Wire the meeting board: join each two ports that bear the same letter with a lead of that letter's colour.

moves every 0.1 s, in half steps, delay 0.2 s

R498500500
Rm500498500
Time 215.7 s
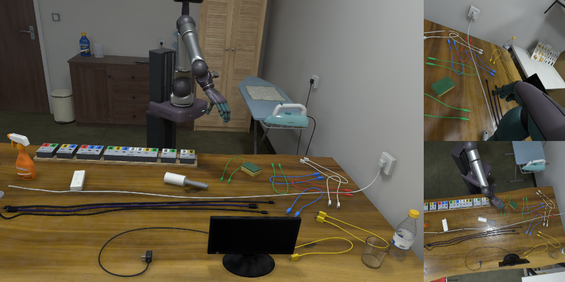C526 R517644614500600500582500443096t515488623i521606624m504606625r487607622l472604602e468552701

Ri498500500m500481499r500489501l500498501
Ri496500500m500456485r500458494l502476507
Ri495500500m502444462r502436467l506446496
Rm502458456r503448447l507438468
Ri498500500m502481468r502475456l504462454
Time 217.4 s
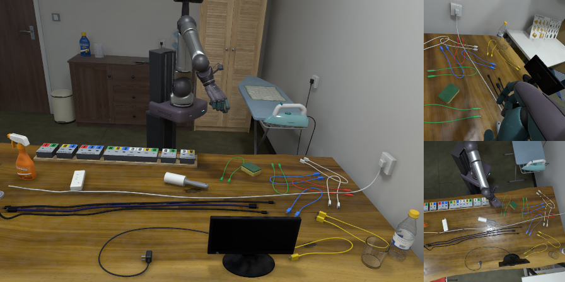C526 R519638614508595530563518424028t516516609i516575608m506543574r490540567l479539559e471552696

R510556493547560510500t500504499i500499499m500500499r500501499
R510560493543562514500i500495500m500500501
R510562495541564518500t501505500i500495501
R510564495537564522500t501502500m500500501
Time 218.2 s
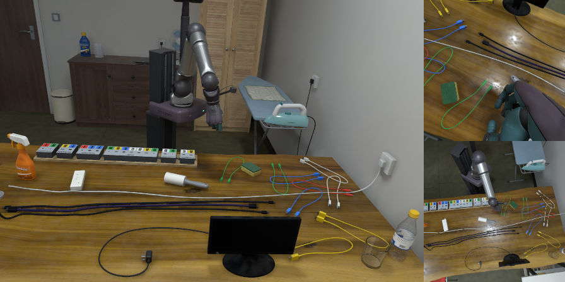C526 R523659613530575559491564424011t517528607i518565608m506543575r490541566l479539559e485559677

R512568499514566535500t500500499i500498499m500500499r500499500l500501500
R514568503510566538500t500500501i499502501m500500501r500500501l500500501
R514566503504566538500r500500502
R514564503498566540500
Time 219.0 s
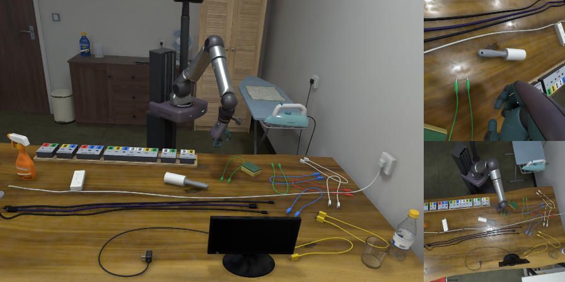C526 R529683612535586536418547468009t517529607i518564608m506543574r490540566l479539560e511573673

R516562505470558542500
R516560505464556540500
R516558507460554538500
R516560507454550537500
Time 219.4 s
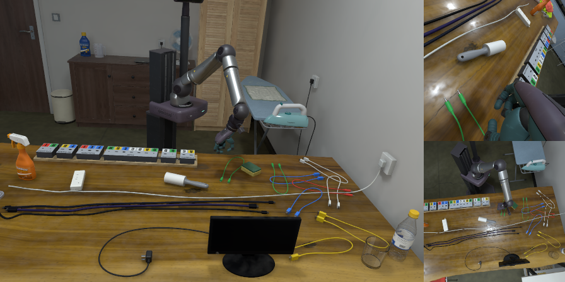C526 R531695612520597511402520495009t517529607i518564608m506543574r490540566l479539560e528585678

R514568507450546535500
R512570505457536526500
R506562504471524518500
R500542502484512507500
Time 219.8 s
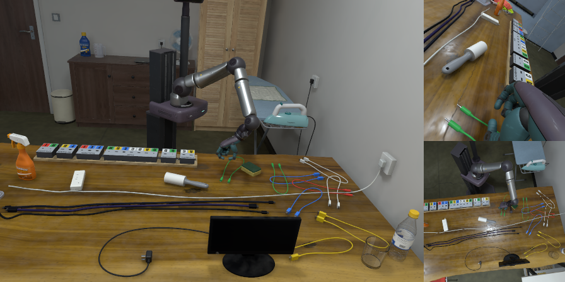C526 R534707612497598480402502520009t517529607i518564608m506543574r490540566l479539560e542602686

R498522500
hold
hold
hold
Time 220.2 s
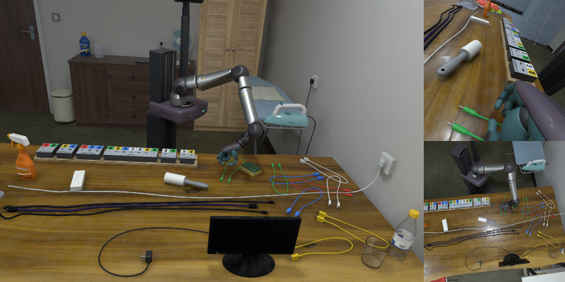C526 R534712612493596474403500525009t517529607i518564608m506543574r490540566l479539560e545609687

hold
hold
hold
R496498500
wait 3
R485522479498500500500
R472548461494502502500
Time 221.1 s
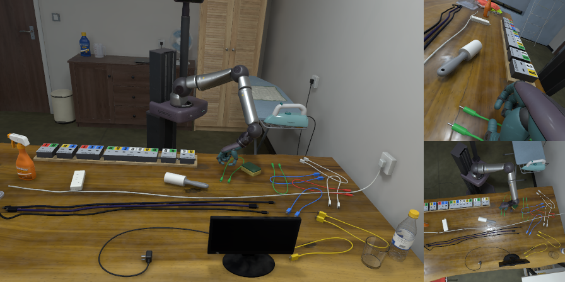C526 R534712612493596474403500525009t517529607i518564608m506543574r490540566l479539560e545608687

R472568461488502505500
R483568479482502505500
R494556494484502503500
R498542500
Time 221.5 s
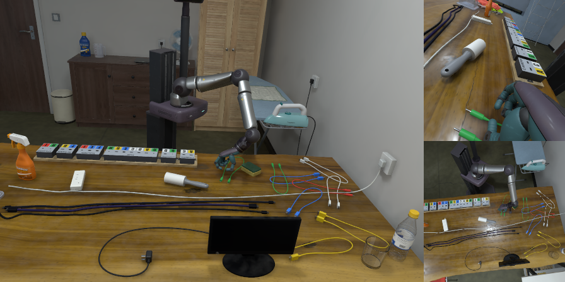C526 R530722606491594468404499526009t517529607i518564608m506543574r490540566l479539560e547618683

R496524494
R493512486
R493504480
R493502480
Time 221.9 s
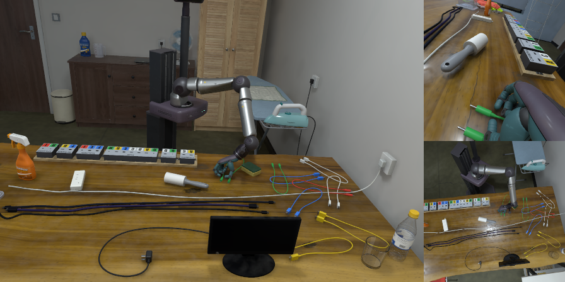C526 R529727605490593464404500527009t517529607i518564608m506543574r490540566l479539560e548623683

R493502486
R496500492
hold
hold
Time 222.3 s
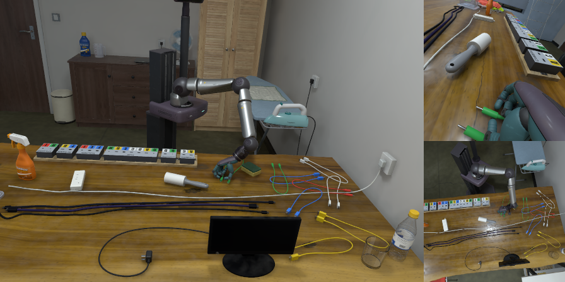C526 R529728602490593465404500527009t517529607i518564608m506543574r490540566l479539560e548624681

Rt500500499
Rt500505499i500495500
Rt500505500
Ri501495500
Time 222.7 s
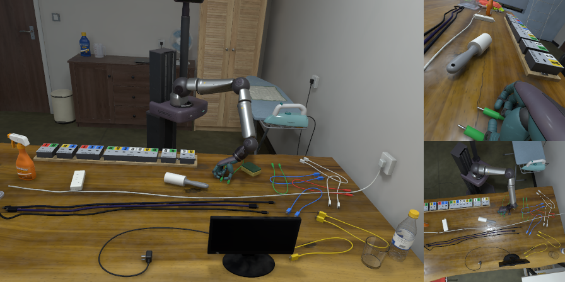C526 R529728602490593464404500527007t517531606i518562608m506543574r490540566l479539560e548624681

Ri501495500
Rt500502500i501495500
Ri500495500
Rt500499499i500499499
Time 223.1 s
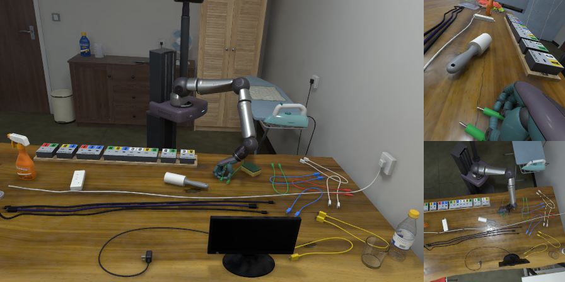C526 R529728602490593465404500527001t517534606i519558608m506543574r490540566l479539560e548624681

Rt501503498i501495497m500500498r500500498l500500498
Rt501506497i502493496m500500497r500500497l501500497
R498500500i501493497m500500497
Rm500500497r500500497l501501497
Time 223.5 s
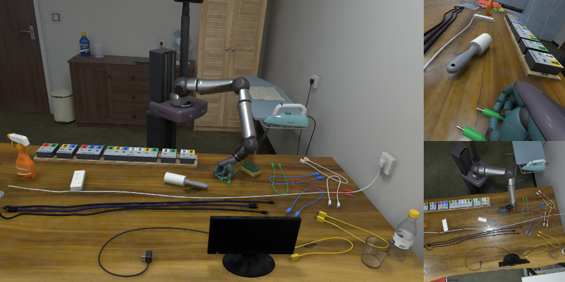C526 R529728602490593465404500527000t518534606i519556607m506543573r490540564l479539558e548624681

Rm500500497r500500497
Rm500500497l500500498
Rm500500497r500500497l500500498
hold
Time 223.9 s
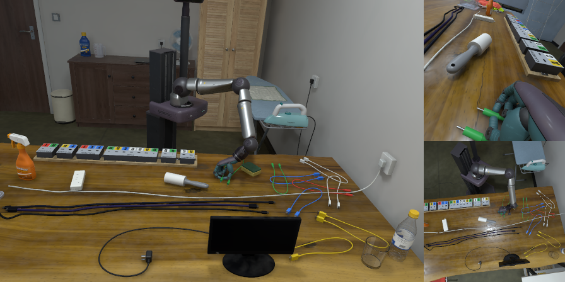C526 R529728602490593465404500527000t518535606i519556608m506543568r490540561l479540555e548624681

Rm500500497r500501497l500501498
R498498500t500507497i501493496m500500497l500501498
R498488500t501509496i502491495r500501498
R496472500t501510495m500501498l500501498
R492438502504502498500i502490494r499501499
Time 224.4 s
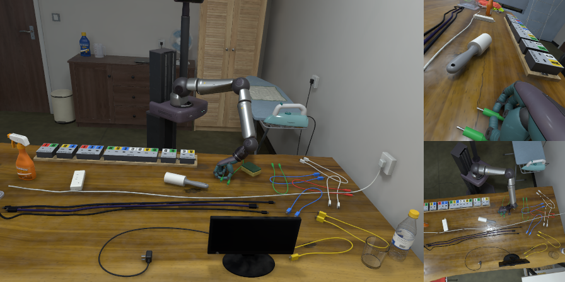C526 R529727602490593465404500527000t518535606i519556608m506543565r490541558l478541552e548623681

R488406505510502493500m500501499
R480372507517504489500t501510495m500501499r500501499
R469356512527508487500r500501499
R449352521537510482500
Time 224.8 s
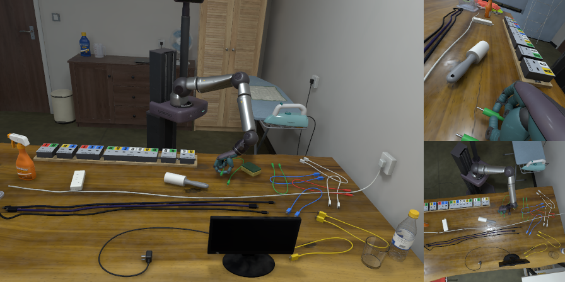C526 R527713603493595469404502528000t518535606i519556608m506545563r490542557l478542551e545611682

R431362530547512475500
R408390539554514469500
R392420548560518467500
R379452557564518465500
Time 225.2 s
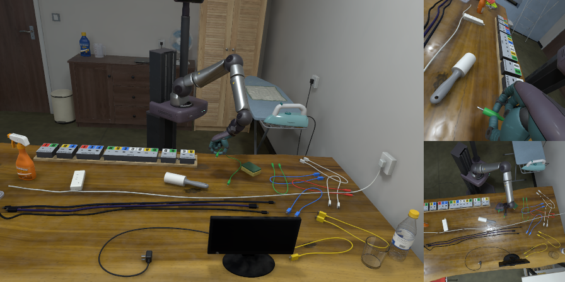C526 R517689609505600494407507536000t518535606i519556608m506545563r490542556l478542551e530588677

R373474561566518464500
R369492565566518462500
R369502567566518464500
R369510567566518464500
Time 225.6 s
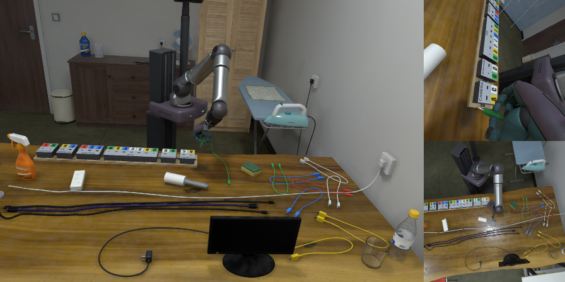C526 R496682620528591531413510549000t518535606i519556608m506545563r490542556l478542551e514580664

R371516567566516464500
R375526565566516462500
R387542560562516465500
R412572547553514471500
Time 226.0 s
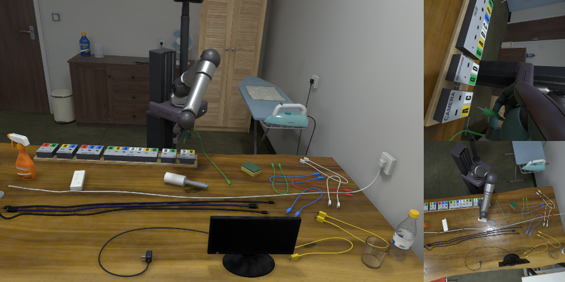C526 R475684633550564558421506561000t518535606i519556608m506545563r490542556l478542551e500587646

R442594533537510478500
R469588520521506489500
R487564511
R496532506
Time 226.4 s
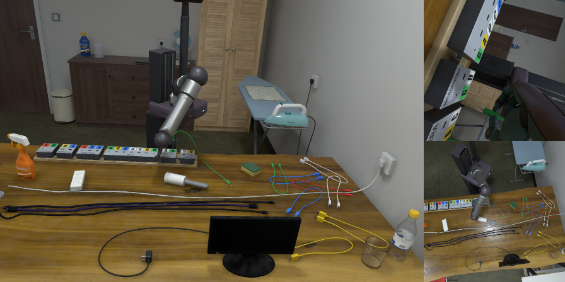C526 R463697640563538568426500568000t518535606i519556608m506545563r490542556l478542551e488606629

hold
R500502502
hold
hold
hold
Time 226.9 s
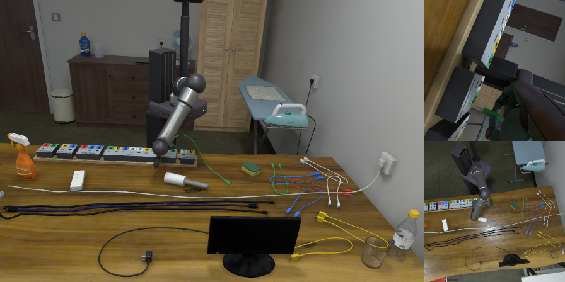C526 R462701640563538568427499568000t518535606i519556608m506545563r490542556l478542551e488610628

hold
R498498504500500498500
hold
R500498504
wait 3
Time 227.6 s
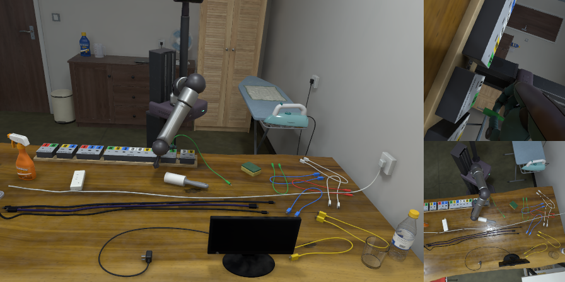C526 R462701640563537568427500568000t518535606i519556608m506545563r490542556l478542551e488610628

hold
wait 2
R500506506492500506500
R503512510487500511500
R505516510486500509500
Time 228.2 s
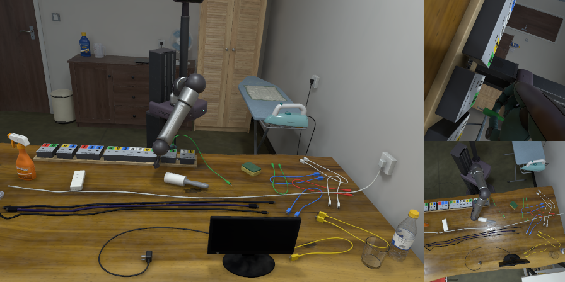C526 R462702640563538568427500568000t518535606i519556608m506545563r490542556l478542551e488609628

R502518506490500507500
R500518504
R500514502
R500510502
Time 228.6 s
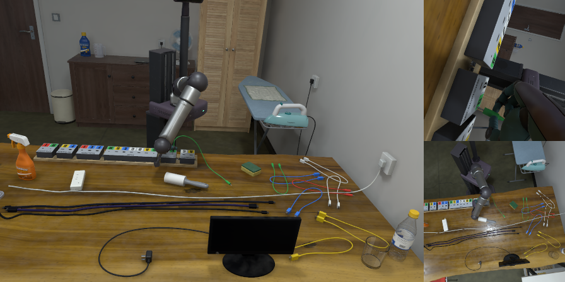C526 R463705641561546565427501568000t518535606i519556608m506545563r490542556l478542551e490609629

R500506502
R498506502
R498506502
hold
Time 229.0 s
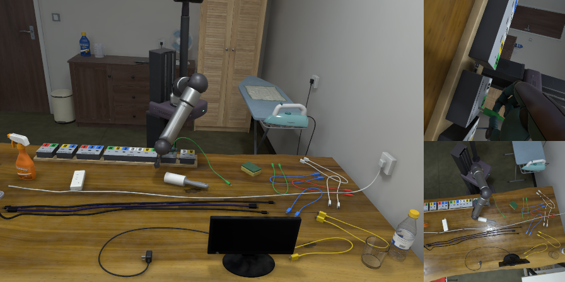C526 R463707641561546565427501568000t518535606i519556608m506545563r490542556l478542551e490610629

hold
hold
hold
hold
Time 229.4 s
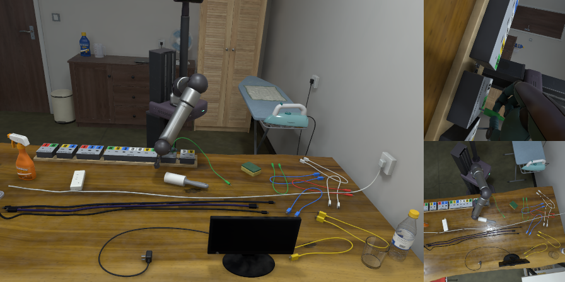C526 R463707641561546565427501568000t517535606i519556608m506545563r490542556l478542551e490610628

R498504496t503516492i504484490m500500501l500500501
R496506492t504521487i505479485
R496508492t504522487i505479484
R496510496i505478483
R498510500t503522486m500500499r500501500l501500499
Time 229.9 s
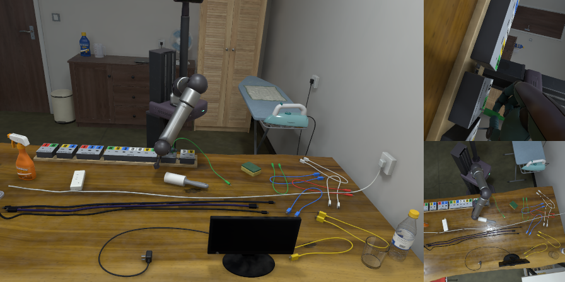C526 R463708640561546565427501568000t517536606i518556609m506545563r490542556l478542551e490611628

R498512500
R500514500
R500514500
R500512500
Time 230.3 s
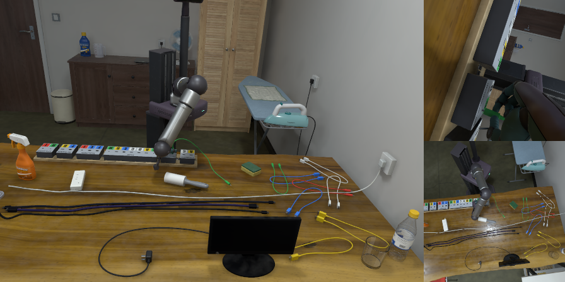C526 R462709640561546565427500568000t516536606i518556609m506545563r490543556l478542551e490612627

hold
R500508500
hold
hold
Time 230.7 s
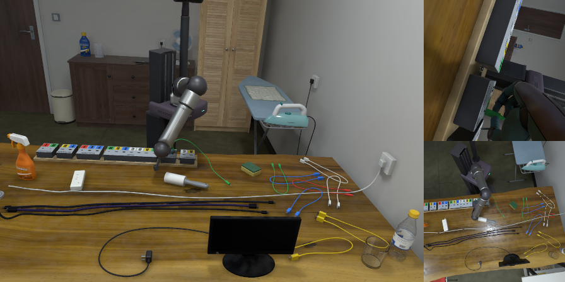C526 R462709640560546565427500568000t515536606i518556609m506545563r490543556l478542551e489613627

R500506498
R500508498
R500510498
R500512498
R500512498
R500514498t506521487
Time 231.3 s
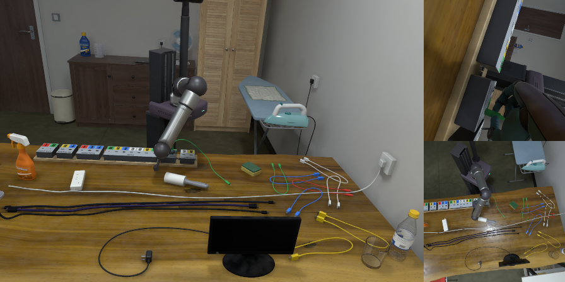C526 R462710640560546565427500568000t515536606i518556609m506545563r490543556l478542551e489613627

Rt505521486
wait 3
R500506502t504511494i503487492
R498498502t501500500i500499500
R492490494498498498500t500498500i500502500
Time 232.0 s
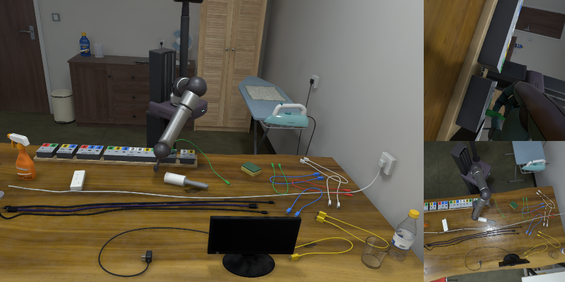C526 R462710640560546565427500568000t514536605i518556609m506545563r490543556l478542551e489614627

R485476483496498498500t500496501i500504500
R476452459488492499500t500492500i499509499m500499503r500499502l500499501
R477432441474484501500t502495501m500499507r500500504l500498505
R505432442458472502500i499504499m500498507r500499505l500499504e527404553
